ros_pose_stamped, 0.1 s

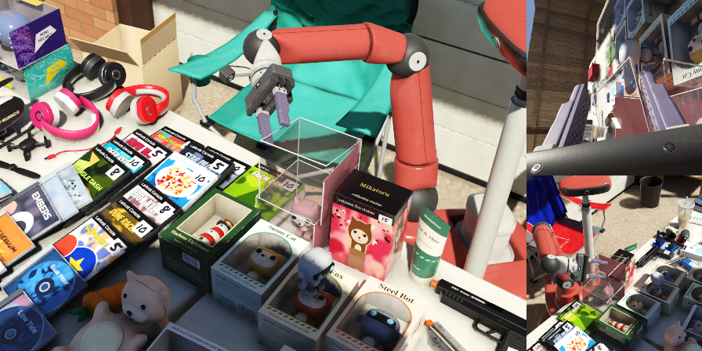R 452 173 1009, 4 97 -25, 46 -24 -85, 50. Camera 648 1192 1756, -13 -76 -64, -99 17 0
pose: {position: {x: 0.4518, y: 0.1732, z: 1.0086}, orientation: {x: -0.770, y: -0.178, z: -0.161, w: 0.591}}
gripper: {position: 0.0500}

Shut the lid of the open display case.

pose: {position: {x: 0.4614, y: 0.1690, z: 1.0035}, orientation: {x: -0.802, y: -0.131, z: -0.121, w: 0.571}}
gripper: {position: 0.0499}
